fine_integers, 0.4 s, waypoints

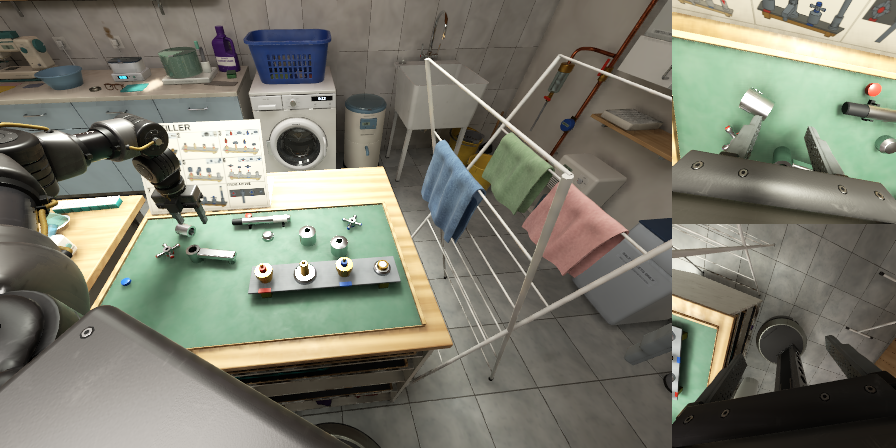R 340 -299 326, 0 0 -100, -42 -91 0, 110. L 450 667 88, 6 3 -100, 46 -89 0, 60. Base. Camera 123 34 652, 63 29 -72, 42 -91 0
34029,-29941,32595,30654,-6835,-68,11000,44993,66721,8778,-30342,-7336,-980,6029,0,0,0

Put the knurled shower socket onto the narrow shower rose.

34018,-29939,32599,30655,-6836,-63,11000,45076,67032,8025,-27312,-12853,-3359,5823,-2,2,1
